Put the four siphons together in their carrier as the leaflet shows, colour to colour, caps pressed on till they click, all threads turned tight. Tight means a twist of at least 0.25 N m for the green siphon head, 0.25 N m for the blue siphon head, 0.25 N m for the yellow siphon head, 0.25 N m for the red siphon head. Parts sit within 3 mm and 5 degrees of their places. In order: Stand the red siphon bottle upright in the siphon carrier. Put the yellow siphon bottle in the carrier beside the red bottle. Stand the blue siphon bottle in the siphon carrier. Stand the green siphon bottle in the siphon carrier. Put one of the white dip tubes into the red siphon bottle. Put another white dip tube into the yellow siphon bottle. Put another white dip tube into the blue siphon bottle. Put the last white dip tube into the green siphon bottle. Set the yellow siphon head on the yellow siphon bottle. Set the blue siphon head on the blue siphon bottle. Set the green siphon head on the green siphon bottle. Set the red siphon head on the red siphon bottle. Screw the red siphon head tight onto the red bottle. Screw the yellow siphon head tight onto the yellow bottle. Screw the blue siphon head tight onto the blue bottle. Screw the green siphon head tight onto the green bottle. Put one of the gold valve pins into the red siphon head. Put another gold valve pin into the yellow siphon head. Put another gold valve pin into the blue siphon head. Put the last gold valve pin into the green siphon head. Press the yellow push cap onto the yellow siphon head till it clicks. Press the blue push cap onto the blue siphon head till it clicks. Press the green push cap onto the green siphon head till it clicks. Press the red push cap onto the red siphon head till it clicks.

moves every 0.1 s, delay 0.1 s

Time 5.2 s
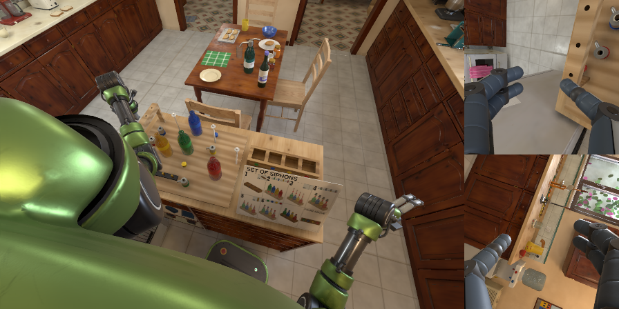C558 R648660293594524525512410541079t500451646i512548647m488548647e551657219 L362664411443577528576563484046t500532645i512469647m488469647e421632325

B492505457
B490506445
B489508437
B488509432
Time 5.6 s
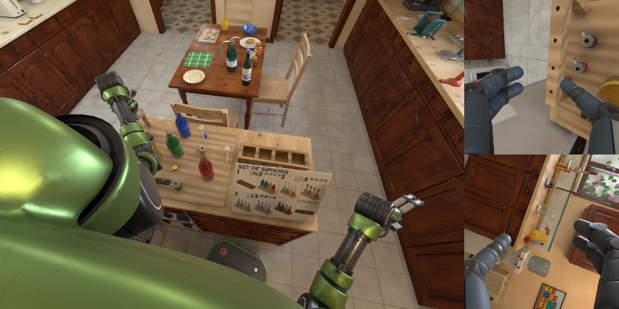C558 R648660293594524525512410541079t500451646i512548647m488548647e551657218 L362664411443577528576563484046t500532645i512469647m488469647e421632324

B488509431
B489508434
B490508440
B491506450
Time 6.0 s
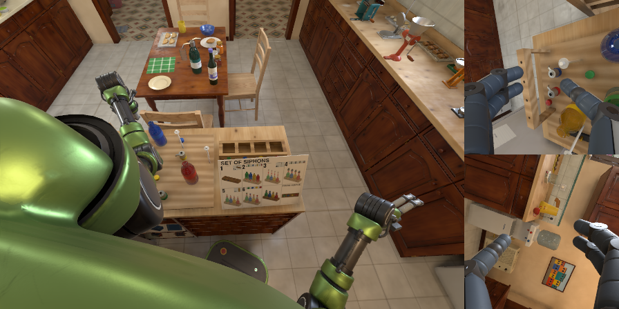C558 R648660293594524526512410541079t500451646i512548647m488548647e551657219 L362664411443577528576563484046t500532645i512469647m488469647e421632325

B493504462
B496503477
hold
hold
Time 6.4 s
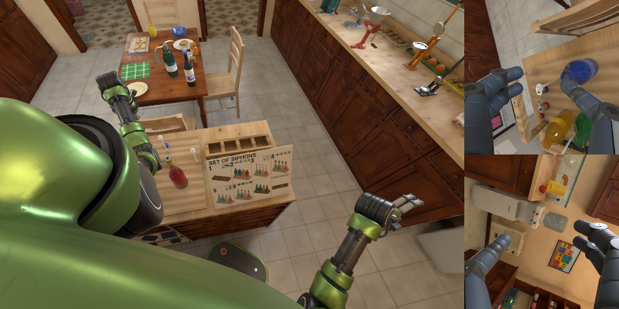C558 R648660293594524526512410541079t500451646i512548647m488548647e551657219 L362664411442577528576563484046t500532645i512469647m488469647e421632325

hold
hold
hold
hold
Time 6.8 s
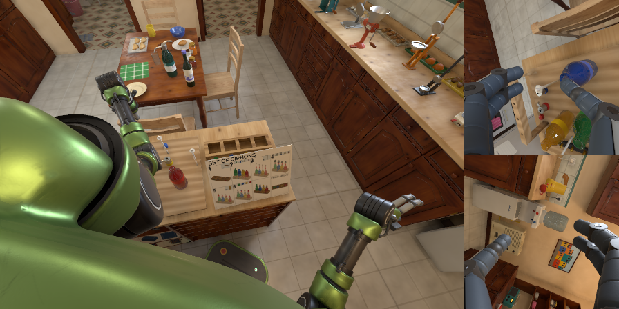C558 R648660293594524526512410541079t500451646i512548647m488548647e551657218 L362664411443577528576563484046t500532645i512469647m488469647e421632325

R500501498 L500499498
R500506499e501507501 L500505499e500506501
R500514499e501515501 L501513499e500514501
R501521499e501522501 L501520499e500521501
